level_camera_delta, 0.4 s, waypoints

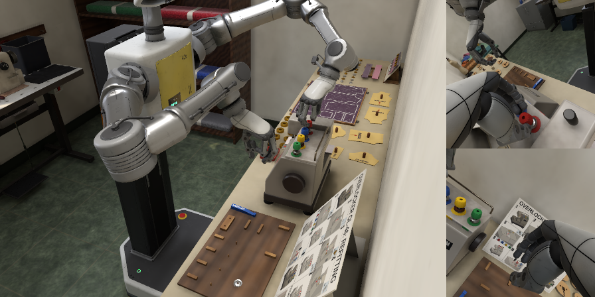R 77 603 867, 0 100 0, 90 0 -43, 24, tips 15 31 134, 26 71 136, 6 71 135, -11 43 71. L 263 619 1088, 0 100 2, 73 -1 68, 26, tips 15 -30 134, 25 -72 135, 7 -72 135, -11 -43 71. Base. Camera 894, -2 55 83, 100 4 0

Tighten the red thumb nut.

R500500500500500500499t499500500i500500500m500500500r500500499 L499505500498433500501t500500500r500500500 B500500500
